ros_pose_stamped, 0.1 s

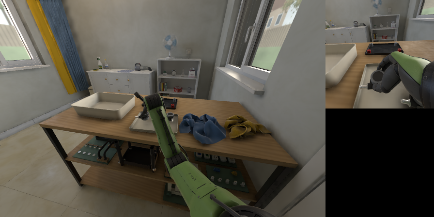R 672 -300 848, 52 27 -81, 49 -87 2, 43, tips 15 18 124, 24 76 126, 6 76 125, -10 42 57. Base. Head -35 28. Camera 125 -52 1193, 73 -51 -47, -57 -82 0
pose: {position: {x: 0.6721, y: -0.3005, z: 0.8480}, orientation: {x: -0.919, y: -0.245, z: -0.302, w: 0.068}}
gripper: {position: 0.0427}
thumb: {thumb_x: 0.0148, thumb_y: 0.0182, thumb_z: 0.1243}
index: {index_x: 0.0238, index_y: 0.0758, index_z: 0.1256}
middle: {middle_x: 0.0063, middle_y: 0.0760, middle_z: 0.1250}
ring: {ring_x: -0.0100, ring_y: 0.0420, ring_z: 0.0567}
base: {forward: 0.0000, left: 0.0000, turn_left: 0.000}
head: {pan: -0.609, tilt: 0.486}

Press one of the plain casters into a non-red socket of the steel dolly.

pose: {position: {x: 0.7106, y: -0.3168, z: 0.8809}, orientation: {x: -0.902, y: -0.298, z: -0.312, w: 0.026}}
gripper: {position: 0.0278}
thumb: {thumb_x: 0.0179, thumb_y: 0.0532, thumb_z: 0.1131}
index: {index_x: 0.0217, index_y: 0.0561, index_z: 0.1214}
middle: {middle_x: 0.0062, middle_y: 0.0584, middle_z: 0.1199}
ring: {ring_x: -0.0100, ring_y: 0.0430, ring_z: 0.0557}
